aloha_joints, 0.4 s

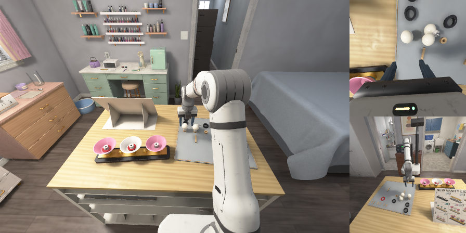R joints -10 32 93 0 56 4, 620 99 960, 0 0 -100, 10 -100 0, 62. Torso joints 471. Base. Camera 10 153 1514, 78 2 -63, 3 -100 0
[-0.175, 0.553, 1.621, -0.001, 0.969, 0.077, 0.56, 0.471, 0.000, 0.000, 0.000]

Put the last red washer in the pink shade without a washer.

[-0.004, 0.609, 1.525, -0.002, 1.011, -0.093, 0.56, 0.471, 0.000, 0.000, 0.000]
